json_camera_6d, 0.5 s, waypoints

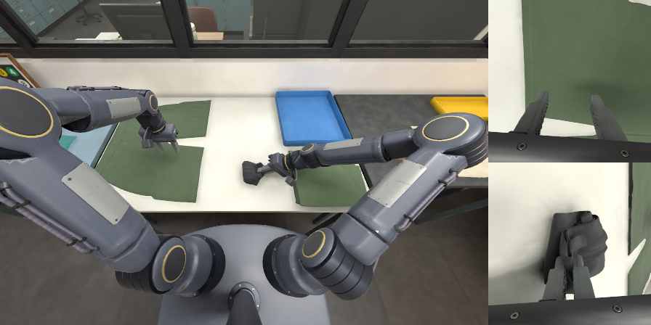R 74 37 750, -73 27 63, -67 -47 -58, 7. L -292 -51 681, 0 53 85, -100 -1 0, 50. Base. Head 0 58. Camera 1474, 0 -53 -85
{"right": {"position": [0.074, 0.037, 0.750], "rotation": [-0.142, 0.840, -0.523, -0.667, -0.472, -0.577], "gripper": 0.007}, "left": {"position": [-0.292, -0.051, 0.681], "rotation": [-0.006, 0.848, -0.530, -1.000, -0.007, 0.000], "gripper": 0.050}, "base": [0.000, 0.000, 0.000], "head": [-0.001, 1.011]}

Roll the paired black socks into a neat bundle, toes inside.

{"right": {"position": [0.075, 0.037, 0.750], "rotation": [-0.142, 0.839, -0.525, -0.660, -0.476, -0.581], "gripper": 0.022}, "left": {"position": [-0.292, -0.051, 0.681], "rotation": [-0.006, 0.848, -0.530, -1.000, -0.006, 0.001], "gripper": 0.050}, "base": [0.000, 0.000, 0.000], "head": [-0.002, 1.011]}
